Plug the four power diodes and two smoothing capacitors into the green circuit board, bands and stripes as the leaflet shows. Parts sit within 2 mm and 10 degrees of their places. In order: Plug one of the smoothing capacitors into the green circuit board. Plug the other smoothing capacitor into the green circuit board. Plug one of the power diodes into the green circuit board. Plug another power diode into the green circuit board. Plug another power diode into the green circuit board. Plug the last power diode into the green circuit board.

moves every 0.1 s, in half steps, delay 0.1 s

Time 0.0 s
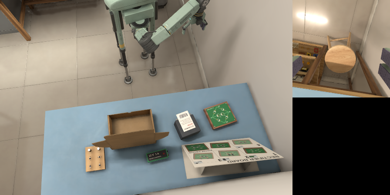C567 R569765477500600500595500532120e498746439

hold
R500496500
R500484500e500484500
R500468500e500468500
R500454502e500456500
R500446500e501452504
R500450500e502454502
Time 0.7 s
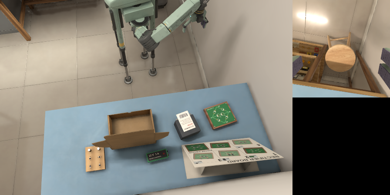C567 R569759477500600500595500532120e498740439

R500452500e502454500
R500456500e500454500
R500458500e500456500
R500456500e500456500
R500458500e500458500
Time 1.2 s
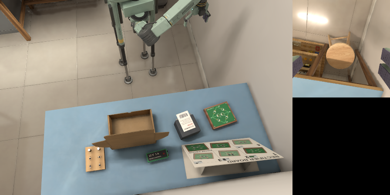C567 R569746477500600500595500532120e498728439

R500460500e500460500
R500468500e498464498
R500480500e497472495
hold
hold
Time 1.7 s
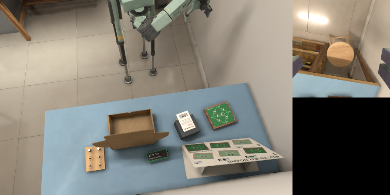C567 R569737477500600500595500532120e498718439

hold
hold
hold
R500500500 B503499500
B510495499
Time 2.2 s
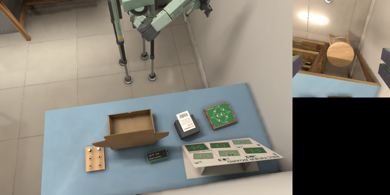C567 R569737477500600500595500532120e498718439

B519491497
B529486495
B539481494
B547477493
B554474492
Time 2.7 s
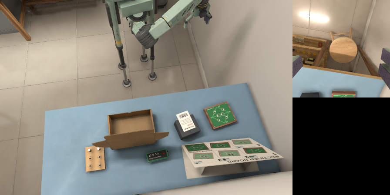C567 R566737461500600500595500531120e495718426

B558472492
B561470491
B564469491
B564469490
B562470491
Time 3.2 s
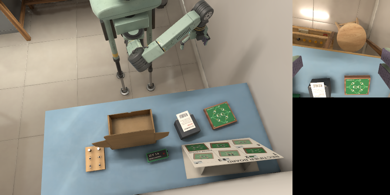C567 R558738423500600500596500528120e487718392

B560471491
B555473492
B548477493
B541480494
B533484495
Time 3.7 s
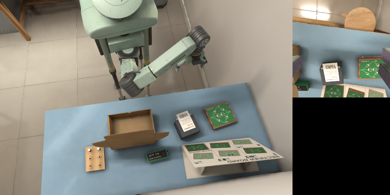C567 R550738388500600500597500525120e477718358

B524489496
B514493498
hold
hold
hold
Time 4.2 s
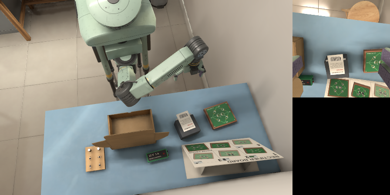C567 R547738378500600500597500524120e473718346

hold
hold
hold
R481506492500514498460
R462514481498532498460
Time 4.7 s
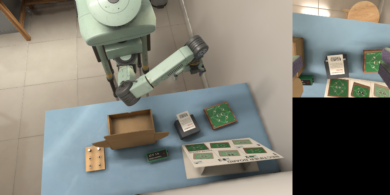C567 R547738378500600500597500524120e473718347

R443520471499548496460
R436522468499560496460
R428526465501570494460
R422528462501580492460e392518507
R417530457501588492460e390528506
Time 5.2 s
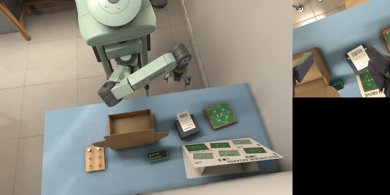C567 R531744371504600498596495473087e453719346

R415530457503594492460e384524522
R413530457505600491460
R409532456505604489464
R407532454506606487500
R409532454508604487500
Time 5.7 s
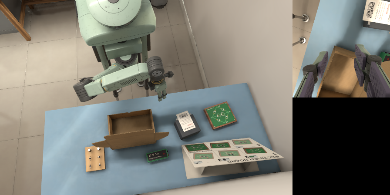C567 R508752359511599494539490409041e421725355

R409532454510604485500
R405534452512606485500
R405534452514606484500
R405534454514606484500e428534592
R405534454514606482500e437544581
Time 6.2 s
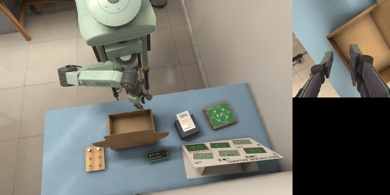C567 R484760347518598491449501414028e395731378

R407534452516604482500e449536582
R411532452519602480500
R409534454519602480500
R407534454521602478500
R407534452523602479500
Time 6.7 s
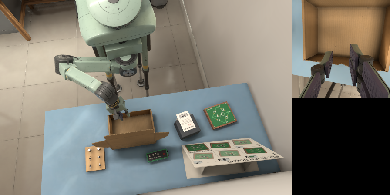C567 R460769336525596486403524491028e382739400

R409534452523602477500
R413536453523600477500
R415536453525602475500e497498538
R419536454527600475500e492518517
R425540454527596475500e491520509
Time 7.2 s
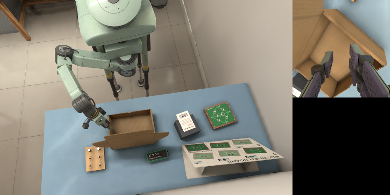C567 R437779323532593482443534575028e380739415

R433542453526592473500
R443542455526586473500
R451542456523582475500
R466538453521574474500
R478532451519566476500
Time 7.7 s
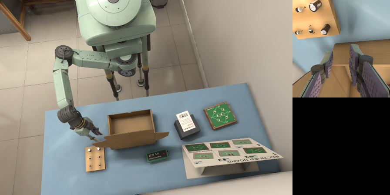C567 R421790312538589475521518596028e379741415

R492524453515554480500
R502520454510544481500
R508514465506532487500
R511508473503520490500
R510502487501510494500
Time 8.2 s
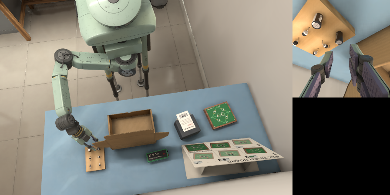C567 R420795301541586469559501581028e380741410

hold
hold
R500500500
R500502498
R501512496498498502500
R503524494
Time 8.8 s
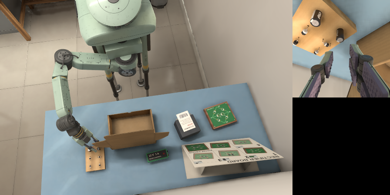C567 R421795300542585468561499579028e380741409

R502532496
R500534498
R500534500
R500534500
R500524500
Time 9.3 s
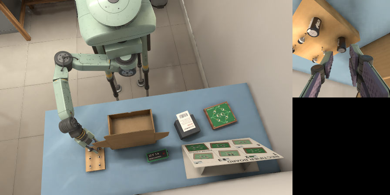C567 R421803299542585468561500580028e379744407

R500514500
R500506500
R500502500
hold
R500500500500500500479
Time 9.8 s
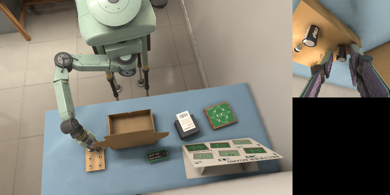C567 R421807299542585467561501580028e379745407

hold
hold
hold
hold
hold
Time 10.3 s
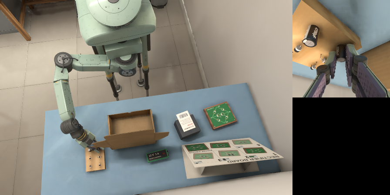C567 R421807299542585467561501580015e379745407

hold
hold
hold
hold
R500494500
R500490500
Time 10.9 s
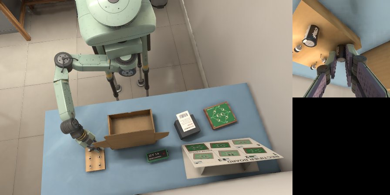C567 R421807299542585467561501580014e379745407

R500482500e499500504
R500474500
R500460500
R498450504500498502500
R487454527497494508500
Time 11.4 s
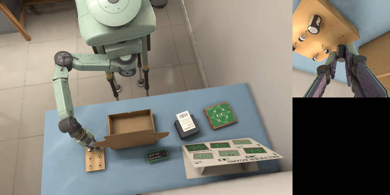C567 R422799299542585467561501580014e379744408

R480460550494488515500e500490550
R487460569491478523500e496502564
R505458571488468529500e499498558
R534450567486456534500e499502540
R559444562483444540500e503494523
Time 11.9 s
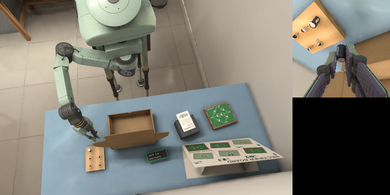C567 R420788313531589467544518588014e379740420

R584444551485434542500e505488491
R603448543484426544500e503492458
R622458538486418545500e507486432
R635466533488410545500e511490397
R641472530492406543500e523488368
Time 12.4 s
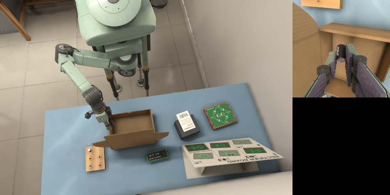C567 R445775325515594468474535590014e380738416

R644478526494402544500e538494342
R642484524497400542500e562476347
R642486522497400540500e584458359
R640486522501400538500e603450374
R644488524503398537500e620454378
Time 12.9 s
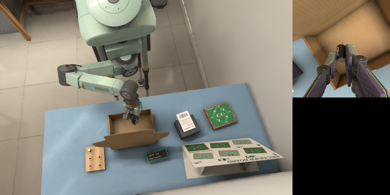C567 R482770332504596474406512531014e393732380

R642492522506398535500
R644492522506398533500
R642494522508398531500
R643494520508398529500
R643500520508398529500
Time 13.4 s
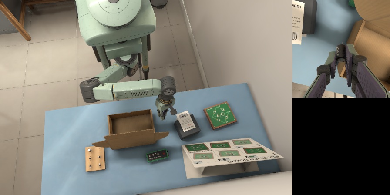C567 R518768337494598479419483444014e429722352

R645506520508396529500
R645514520506396529500
R641524518505402527500
R637536519502404529500
R633548519500408530500
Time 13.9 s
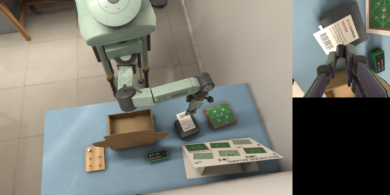C567 R555771342486596477501477403014e472724342

R631558517498414530500
R629564516498420532500
R627568516496426532500
R621568515494432530500
R603560511495444528500
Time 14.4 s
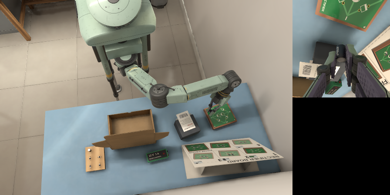C567 R589785347478591464570489429014e510735350

R580548508493456523500
R554532505494468517500
R532518500495480511500
R514508498
hold
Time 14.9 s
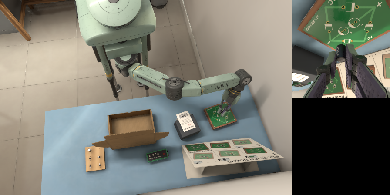C567 R605794349475585453589501454014e530744363

R498502498
R498502498500500500500
R500504498
R500520498498502498500
R501534496499506496500
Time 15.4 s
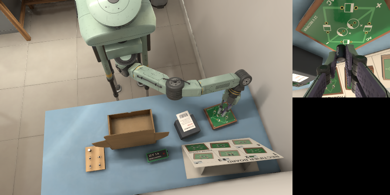C567 R605795349475585453589501454014e531744364

R501536496498506498500
R500526498
R500516500
R500512500
R500512500
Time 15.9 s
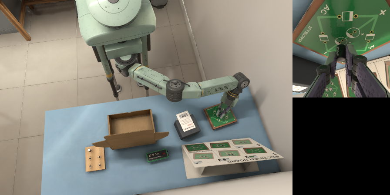C567 R605802348475585453588499452014e531747363

R500512500
R500514500
R500516498
R500508500
hold
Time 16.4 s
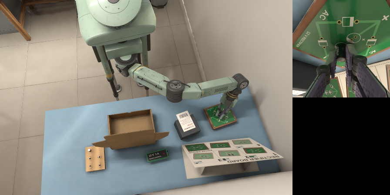C567 R605805348475585453588499452014e531749362

hold
R500504498500500500510
R500504498500500500507
hold
hold
R500500500
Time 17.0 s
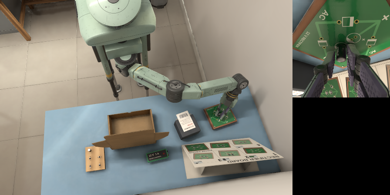C567 R605805348475585453588499452021e531749362

R500492500
R500480500
R500466500
R500454500
R500446500
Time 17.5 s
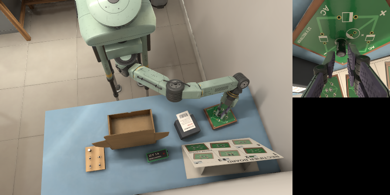C567 R605801348475585453588499452021e531747363

R484442498501504496500
R457442492502514486500
R427444487505526478507
R403442484505536472500
R387442484506544470500
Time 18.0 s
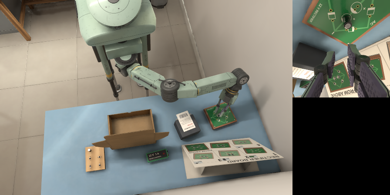C567 R597787347479587456582492444022e521738357

R375442484506554470500
R367446483506562470500
R365452483504568472500
R361462482504574472500e356478474
R357470482502580470500e350504471
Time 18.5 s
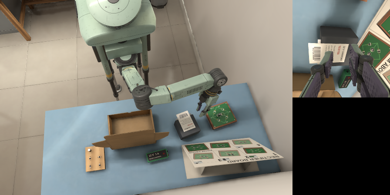C567 R565773343486593467543476413028e486726344

R357482480502582468500e343514480
R356492478500586466500e333512501
R355500480498588466500e326512520
R353506479499590464500
R356510478501590462500
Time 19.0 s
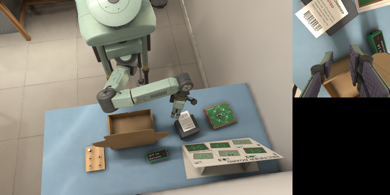C567 R529768338494596474467473409028e444727342

R356514478503592462500
R358514478505590462500
R360516476505588462500e355564597
R358516476509588463500e366562616
R356518476511588463500e383562628
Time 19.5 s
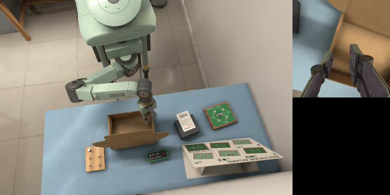C567 R492772333508596474408498462028e402739362

R358518474514584466500e403564627
R360520472516580466500
R363522471520574470500
R361526466522570472500
R364530463523566477500
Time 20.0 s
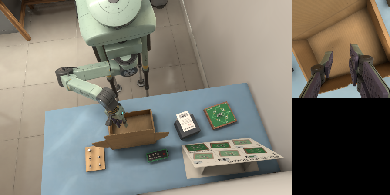C567 R456777326521595476411528535028e379756393

R368536459527558481500
R371542453528552487500
R378548446527546493500
R395548440526538499500
R415546435527530507500e516488438
